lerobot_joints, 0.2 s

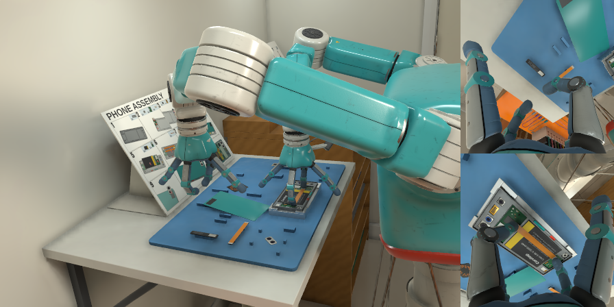R joints 111 28 -91 111 102 -69 13, 328 2 41, 0 0 -100, 2 100 0, 80, tips 0 -47 123, 94 0 111, 0 47 123, -95 0 110. L joints 116 58 -104 98 -63 75 -37, 481 207 126, -1 0 -100, -2 -100 0, 26, tips 0 20 111, 94 0 110, 0 -20 111, -96 0 109. Torso joints 340. Base. Camera 83 892 480, 40 -85 -33, -91 -39 -9
{"right_j1.pos": 110.6, "right_j2.pos": 27.6, "right_j3.pos": -91.4, "right_j4.pos": 111.2, "right_j5.pos": 102.4, "right_j6.pos": -68.9, "right_j7.pos": 13.2, "right_grip.pos": 63, "right_thumb_x.pos": 0.0, "right_thumb_y.pos": -46.7, "right_thumb_z.pos": 123.0, "right_index_x.pos": 93.5, "right_index_y.pos": 0.0, "right_index_z.pos": 110.5, "right_middle_x.pos": 0.0, "right_middle_y.pos": 46.6, "right_middle_z.pos": 123.0, "right_ring_x.pos": -94.5, "right_ring_y.pos": 0.0, "right_ring_z.pos": 110.1, "left_j1.pos": 116.3, "left_j2.pos": 58.4, "left_j3.pos": -104.0, "left_j4.pos": 97.8, "left_j5.pos": -63.1, "left_j6.pos": 75.2, "left_j7.pos": -37.3, "left_grip.pos": 21, "left_thumb_x.pos": 0.0, "left_thumb_y.pos": 19.8, "left_thumb_z.pos": 111.1, "left_index_x.pos": 94.4, "left_index_y.pos": 0.0, "left_index_z.pos": 110.2, "left_middle_x.pos": 0.0, "left_middle_y.pos": -19.9, "left_middle_z.pos": 111.2, "left_ring_x.pos": -96.0, "left_ring_y.pos": 0.0, "left_ring_z.pos": 108.8, "t1.pos": 340.4, "forward.pos": 0.0, "left.pos": 0.0, "turn_left.pos": 0.0}

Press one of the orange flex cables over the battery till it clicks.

{"right_j1.pos": 110.9, "right_j2.pos": 27.7, "right_j3.pos": -91.0, "right_j4.pos": 111.2, "right_j5.pos": 102.8, "right_j6.pos": -69.3, "right_j7.pos": 13.1, "right_grip.pos": 66, "right_thumb_x.pos": 0.0, "right_thumb_y.pos": -48.5, "right_thumb_z.pos": 122.8, "right_index_x.pos": 96.2, "right_index_y.pos": 0.0, "right_index_z.pos": 108.8, "right_middle_x.pos": 0.0, "right_middle_y.pos": 48.7, "right_middle_z.pos": 123.7, "right_ring_x.pos": -95.9, "right_ring_y.pos": 0.0, "right_ring_z.pos": 109.0, "left_j1.pos": 116.3, "left_j2.pos": 58.4, "left_j3.pos": -104.0, "left_j4.pos": 97.8, "left_j5.pos": -63.1, "left_j6.pos": 75.1, "left_j7.pos": -37.3, "left_grip.pos": 21, "left_thumb_x.pos": 0.0, "left_thumb_y.pos": 19.8, "left_thumb_z.pos": 111.1, "left_index_x.pos": 96.4, "left_index_y.pos": 0.0, "left_index_z.pos": 108.2, "left_middle_x.pos": 0.0, "left_middle_y.pos": -20.0, "left_middle_z.pos": 111.1, "left_ring_x.pos": -95.3, "left_ring_y.pos": 0.0, "left_ring_z.pos": 109.1, "t1.pos": 340.5, "forward.pos": 0.0, "left.pos": 0.0, "turn_left.pos": 0.0}
